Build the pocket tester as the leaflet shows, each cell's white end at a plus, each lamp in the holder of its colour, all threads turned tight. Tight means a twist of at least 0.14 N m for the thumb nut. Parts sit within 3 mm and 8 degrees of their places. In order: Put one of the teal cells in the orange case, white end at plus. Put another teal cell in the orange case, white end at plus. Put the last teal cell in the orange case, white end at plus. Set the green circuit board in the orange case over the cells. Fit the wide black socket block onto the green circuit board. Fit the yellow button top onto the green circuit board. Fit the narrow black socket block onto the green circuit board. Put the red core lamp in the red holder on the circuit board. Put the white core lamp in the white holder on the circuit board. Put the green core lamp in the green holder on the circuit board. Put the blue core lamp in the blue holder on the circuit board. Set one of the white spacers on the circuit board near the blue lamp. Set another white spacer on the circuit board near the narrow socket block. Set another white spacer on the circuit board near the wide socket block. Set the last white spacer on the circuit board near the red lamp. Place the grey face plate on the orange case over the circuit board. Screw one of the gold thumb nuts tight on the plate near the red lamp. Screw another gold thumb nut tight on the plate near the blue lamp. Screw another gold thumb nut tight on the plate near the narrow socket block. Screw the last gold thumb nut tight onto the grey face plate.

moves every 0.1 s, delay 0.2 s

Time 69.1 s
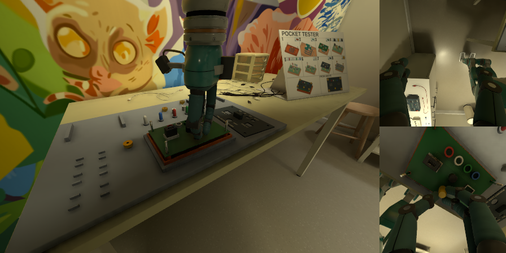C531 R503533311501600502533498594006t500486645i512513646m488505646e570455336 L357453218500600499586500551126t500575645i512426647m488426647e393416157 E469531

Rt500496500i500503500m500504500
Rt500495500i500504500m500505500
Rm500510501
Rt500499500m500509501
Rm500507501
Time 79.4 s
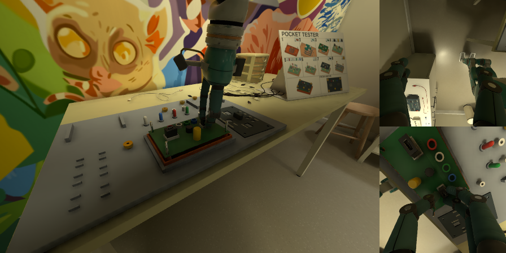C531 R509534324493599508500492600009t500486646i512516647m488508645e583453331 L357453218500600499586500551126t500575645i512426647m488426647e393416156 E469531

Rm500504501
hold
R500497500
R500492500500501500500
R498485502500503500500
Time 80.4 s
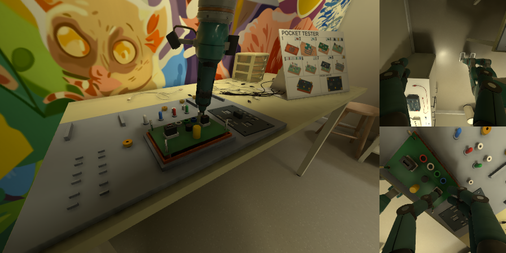C531 R506526328495600507523495597017t500483646i512516646m488516647e581450331 L360454215501600499586500552126t500575645i512426647m488426647e397418155 E469531

R472514529495532498500
R474515527496529499500
R481516520497522499500
R489514513499514499500
R495511507500507500500
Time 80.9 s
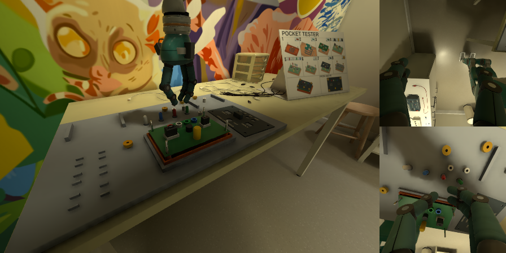C531 R490529344500600500569500573017t500483646i512516646m488516647e563454337 L357453218500600499586500551126t500575645i512426647m488426647e393416157 E469531

R498508503
R499504500500500500500
hold
hold
hold
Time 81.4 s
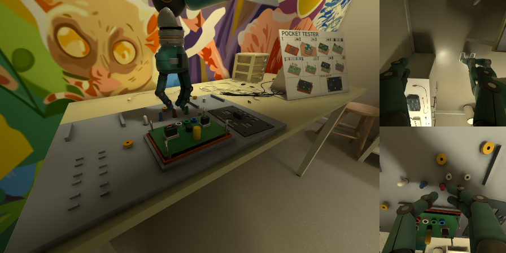C531 R487534347501600499575500566017t500483646i512516646m488516647e559457338 L357453218500600499586500551126t500575645i512426647m488426647e393416157 E469531

R500502500
R499504500
R499507499
R500509499
R500508500
R500506501
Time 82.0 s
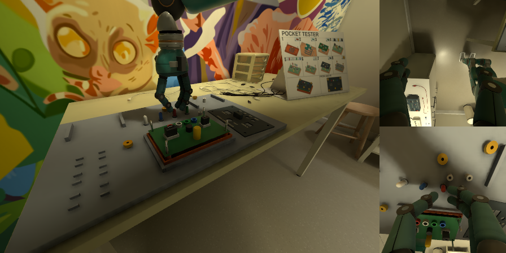C531 R487536347501600499575500566017t500483646i512516646m488516647e558458338 L357453218500600499586500551126t500575645i512426647m488426647e393416157 E469531

R500504500
R500503500t500505500i500496500m500495500
hold
Rt500505500i500496500m500494500
Rt500505500i500495500m500494500
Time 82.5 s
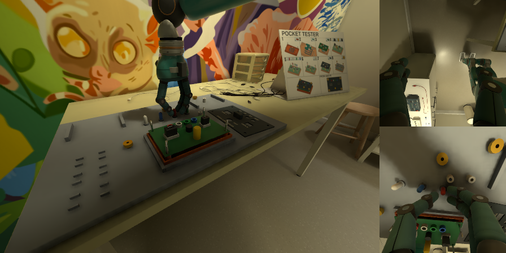C531 R487539347501600500575500566013t500485646i512515646m488514647e558460338 L357453218500600499586500551126t500575645i512426647m488426647e393416157 E469531

Rt500505500m500494500
Rt500505500i500495500m500494500
Rt500502499i500498499m500498499
Rt500503497i500496498m500499498
R500500500
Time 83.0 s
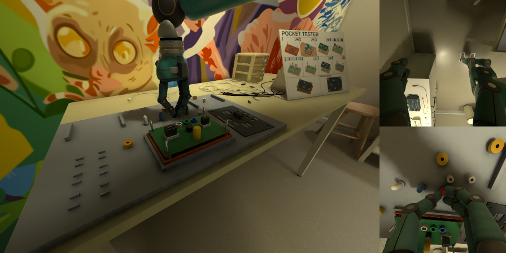C531 R487539347501600500575500566001t500490646i512511647m488506647e558460338 L357453218500600499586500551126t500575645i512426647m488426647e393416157 E469531

R500498500t500506498i500494498m500497499
R500496499
R500491498
R500487495
R500481484501501500500
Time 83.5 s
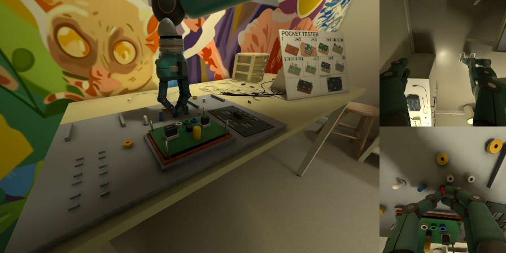C531 R487538347501600499575500566000t500492645i512512647m488503645e558460338 L357453218500600499586500551126t500575645i512426647m488426647e393416157 E469531

R500477471502501500500
R501480457503500500500
R501487449504500500500
R502496457
R501502471501500500500
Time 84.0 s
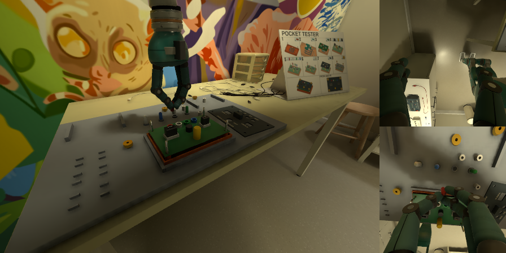C531 R487528331500600504576497565000t500492645i512512647m488503645e560454338 L357453218500600499586500551126t500575645i512426647m488426647e393416157 E469531

R500505484
R500505492
R500504497
hold
Rt500503499
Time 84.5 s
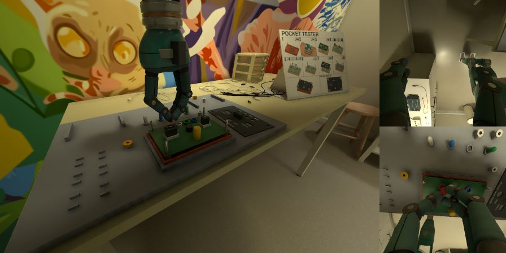C531 R487529320500600506576496565000t500492645i512512647m488503645e557455338 L357453218500600499586500551126t500575645i512426647m488426647e393416157 E469531

hold
hold
R499502500502500499500
R499504500503500498500
R499505499501500498500
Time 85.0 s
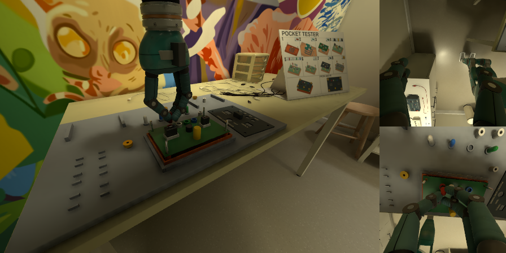C531 R487529320501600506576496565000t500491646i512511647m488503645e557455338 L357453218500600499586500551126t500575645i512426647m488426647e393416157 E469531

R499504500
R500503500
R500503500e499498500
R500503500
R500502500i500493498
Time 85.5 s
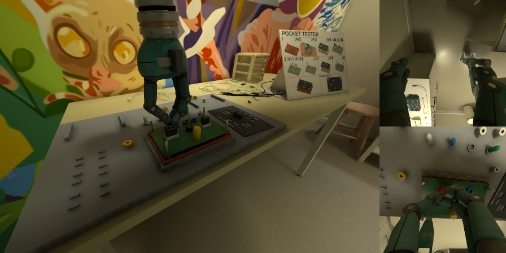C531 R487531319503600508576493565000t500491646i512511647m488503645e554457339 L357453218500600499586500551126t500575645i512426647m488426647e393416157 E469531

R500502500
hold
hold
hold
R500501500
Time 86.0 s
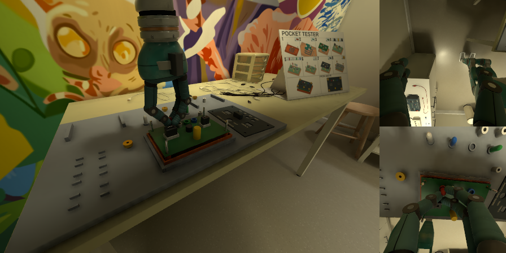C531 R487532320503600508576493565000t500491646i512511647m488503645e554456339 L357453218500600499586500551126t500575645i512426647m488426647e393416157 E469531

R500502500
R500502500
R500502500t500503499i500495498
Rt500501500i500498499
Rt500499500i500501500m500501500
Rt500498500i500502500m500503500
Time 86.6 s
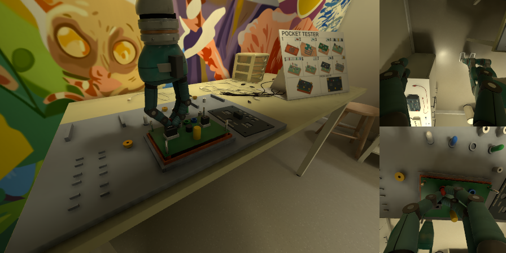C531 R487533320503600508576493565000t500491646i512511647m488503645e554457339 L357453218500600499586500551126t500575645i512426647m488426647e393416157 E469531

Rt500496500i500503500m500504500
R500500500t500495500i500504500m500505500
Rt500495500m500508501
Ri500500499m500507501
hold
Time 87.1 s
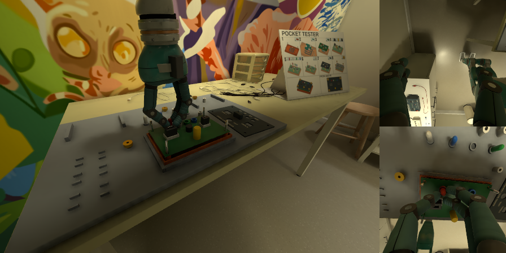C531 R487533320503600508576493565009t500486646i512516647m488509645e554457339 L357453218500600499586500551126t500575645i512426647m488426647e393416157 E469531

Rm500503501
hold
R500497500
R499493500
R497487503500499500500
R492483507499498500500t500499500i500501500m500502500
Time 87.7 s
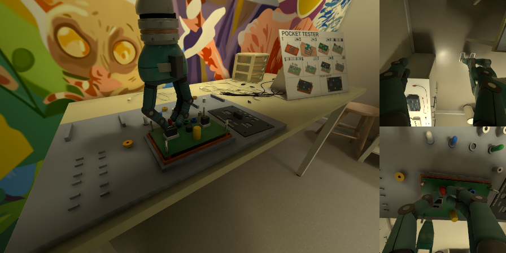C531 R487532320503600508576493565013t500484646i512515646m488514647e554456339 L357453218500600499586500551126t500575645i512426647m488426647e393416157 E469531

R480485517497495500500
R469490526496491500500
R465501530496490500500
R467512528496491501500
R478517519497494501500
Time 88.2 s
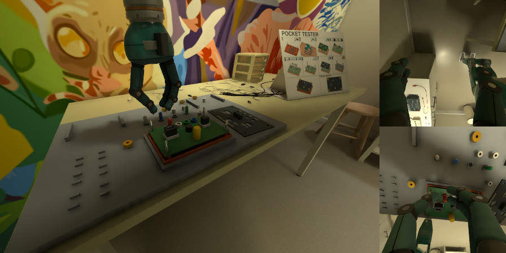C531 R478531327502600503569496572015t500483646i512515647m488516647e547460337 L358458216500600499586500551126t500575645i512426647m488426647e395421155 E469531

R488517510
R495514504500499501500
R499509501
R500504501
hold
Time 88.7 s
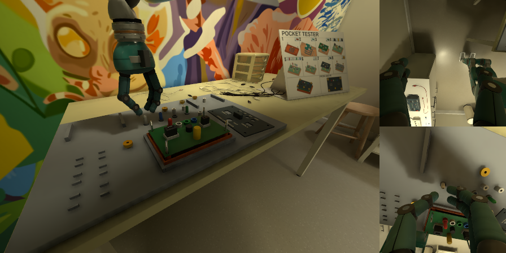C531 R468533336501600499563500578015t500483646i512516647m488516647e541461338 L357453218500600499586500551126t500575645i512426647m488426647e393416157 E469531

hold
hold
R500502500
R500505500
R500508500
R500509500
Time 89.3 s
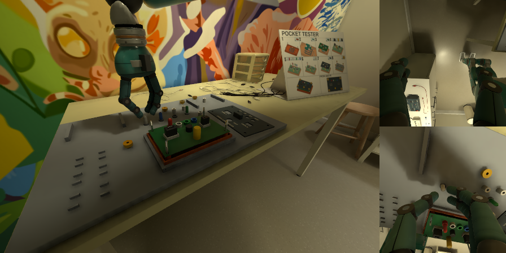C531 R468535336501600499563500578015t500483646i512516647m488516647e541461338 L357453218500600499586500551126t500575645i512426647m488426647e393416157 E469531

R500508500
R500507500
R500504500
R500502500t500505500i500496500m500496500
R500501500t500506500i500495500m500495500
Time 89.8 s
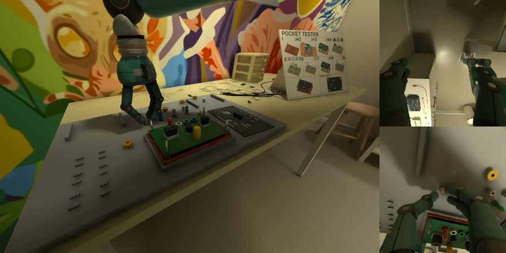C531 R468539336501600499563500577015t500483646i512516647m488516647e540463338 L357453218500600499586500551126t500575645i512426647m488426647e393416157 E469531

Rt500506500i500495500m500495500e499496500
Rt500506500i500495500m500495500
Rt500506500i500495500m500495500
Rt500501500i500500499m500495500
Rt500503499i500497499m500499500
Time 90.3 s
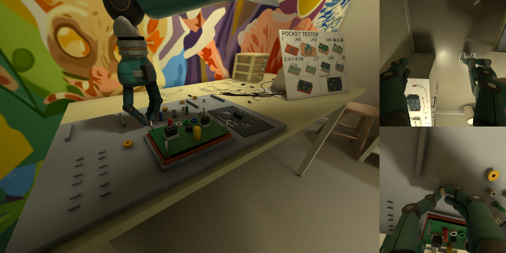C531 R468539336501600499563500577003t500490647i512511648m488509647e540463338 L357453218500600499586500551126t500575645i512426647m488426647e393416157 E469531

Rt500506497i500494498m500498499
Rm500498498
R500498500i500493498
R500496500
R501492500t500505498
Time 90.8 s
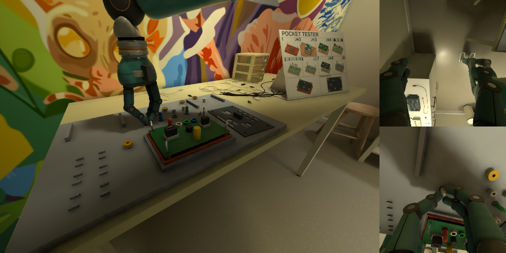C531 R468539336501600499563500577000t500492646i512512648m488506646e540463338 L357453218500600499586500551126t500575645i512426647m488426647e393416157 E469531

R502487499500499500500
R507479496501496500500
R515472492501492501500
R527471486502487501500
R537476481502482501500
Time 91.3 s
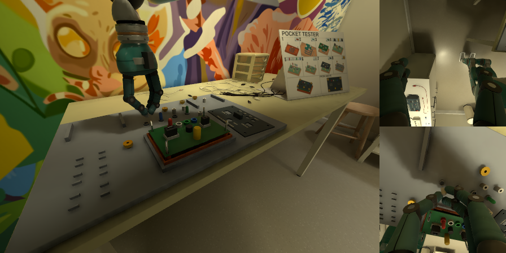C531 R471529334500600500558500581000t500492646i512512648m488505645e545457339 L357453218501600499586500551126t500575645i512426647m488426647e393416157 E469531

R541487480502479501500
R540500481503480500500
R529510486502486500500
R516514492500492500500
R507513496500496500500
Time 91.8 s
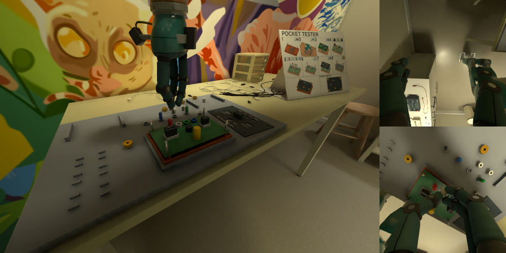C531 R491525324497600505528496596000t500492646i512512648m488505645e564452337 L357453218501600499586500551126t500575645i512426647m488426647e393416157 E469531

R502509499
R500504500
hold
hold
R500501499502500500500
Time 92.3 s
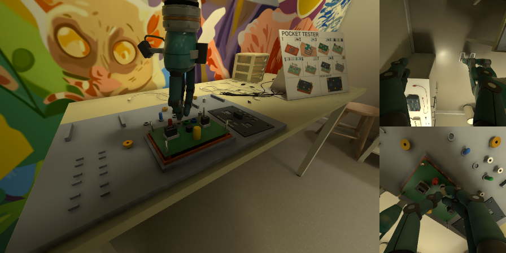C531 R493529323497600505525496597000t500492646i512512648m488505645e566454337 L357453218500600499586500551126t500575645i512426647m488426647e393416157 E469531

R499502499505500500500
R499503499505500500500
R499504499503500500500
R500505499
R500504500
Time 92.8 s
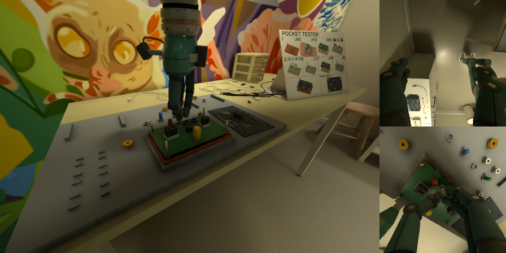C531 R493530323497599511525490596000t500492646i512512648m488505645e564455337 L357453218500600499586500551126t500575645i512426647m488426647e393416157 E469531

R500504500
R500503500e498498500
R500503500
R500502500
R500502500
